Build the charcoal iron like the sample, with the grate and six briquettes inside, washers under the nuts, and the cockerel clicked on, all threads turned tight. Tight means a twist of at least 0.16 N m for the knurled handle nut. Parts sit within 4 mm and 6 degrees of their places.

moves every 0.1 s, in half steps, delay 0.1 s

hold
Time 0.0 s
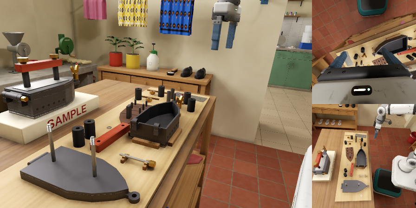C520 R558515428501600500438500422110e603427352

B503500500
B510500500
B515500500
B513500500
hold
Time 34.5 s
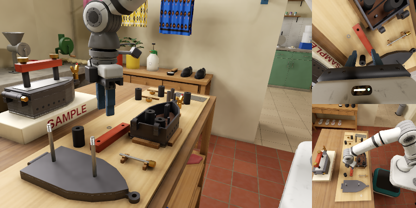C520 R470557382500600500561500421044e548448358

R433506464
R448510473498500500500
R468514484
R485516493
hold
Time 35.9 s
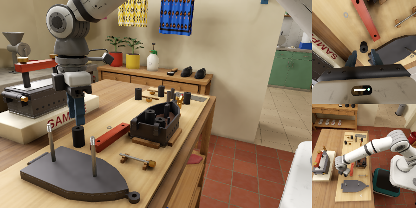C520 R456561375500600500560500420044e536458355

R502528500
R502524500
R500518500
hold
hold
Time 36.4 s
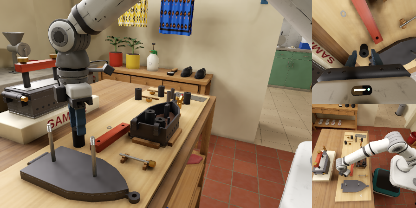C520 R456568375501600500560499420044e534461356

R500498500502500500482
hold
hold
hold
hold
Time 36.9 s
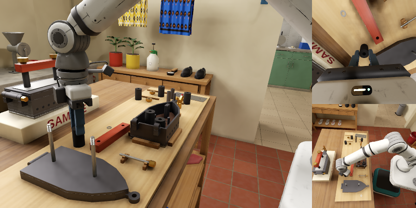C520 R456568375500600501560500420028e534461356

hold
R504486501500500500496
R510472502500502500500
R531456509
R552446517500504500500
R573440525500506500505
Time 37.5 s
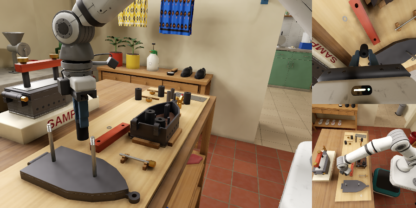C520 R460562376500600501559500420027e537457356

R581442526500506500500
R577450525500506500500
R565458521
R548470516500504498500
R536478512
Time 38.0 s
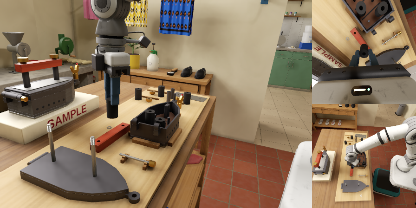C520 R479549382499600501556501417027e554443356

R533482510500502498500
R533484510500502500500
R531486509
R527492509500502500500
R529498511
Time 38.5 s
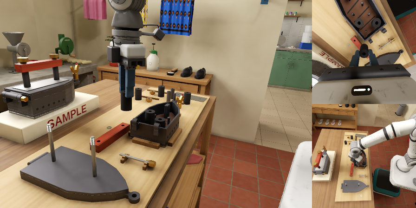C520 R487544385500600501554501416027e562438356

R531502511500504498500
R531504511
R529508509500502500500
R531520509500502500500
R531528509
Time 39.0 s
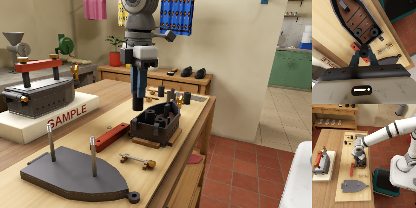C520 R495546388500600501552500414027e566436356

R521536508500502500500
R511538504
R506532503
R502522500
R500510500
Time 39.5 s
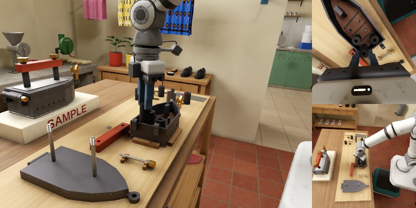C520 R499555389500600500551500414027e565437358

hold
hold
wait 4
R500504500
R500512498
R500518498
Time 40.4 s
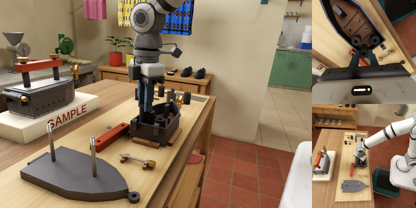C520 R499556389500600501551500414027e564438358

R500520500
R500524500502500502500
R502524500
R502520500
R500514500
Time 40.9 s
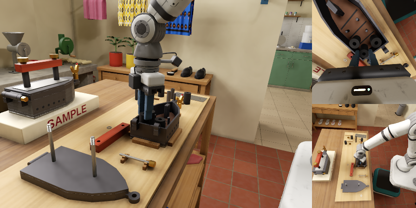C520 R499562389499600501551501414027e562439360

hold
hold
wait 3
R500500500500500500510
R500500500500500500509
hold
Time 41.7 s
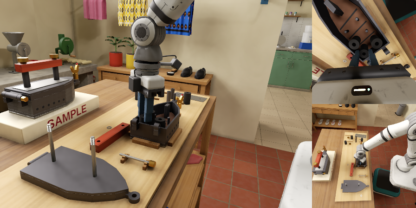C520 R499563389499600501551501414030e561440360

hold
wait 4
R500488500
R499476504500500500508
R500464514
R498464524
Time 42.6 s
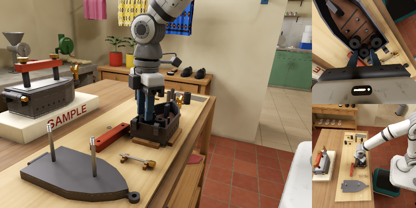C520 R499561389499600501551502414036e562439360

R497474528498502500500
R497486532
R494494548500502498500
R491496565500504500500
R487498585500504500500
